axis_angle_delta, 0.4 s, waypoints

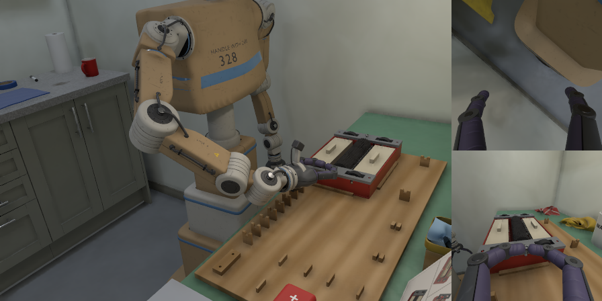R 455 -177 924, 30 94 -16, 95 -30 -1, 3, tips 0 -10 130, 0 9 131. L 47 332 463, 9 0 -100, -76 -65 -7, 126, tips 0 75 146, 0 -74 147. Base. Camera 754 -1030 1409, -53 73 -43, 83 55 -9

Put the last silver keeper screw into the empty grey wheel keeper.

right position: 1.0 4.2 0.0; rotation: 0.03 -0.11 0.99 8.7; gripper: 0.1; thumb: 0.0 0.2 -0.1; index: 0.0 -0.4 -0.2
left position: 0.0 0.0 0.0; rotation: -0.98 -0.22 -0.03 0.1; thumb: 0.0 0.0 0.0; index: 0.0 0.0 0.0
base: 0.0 0.0 0.0
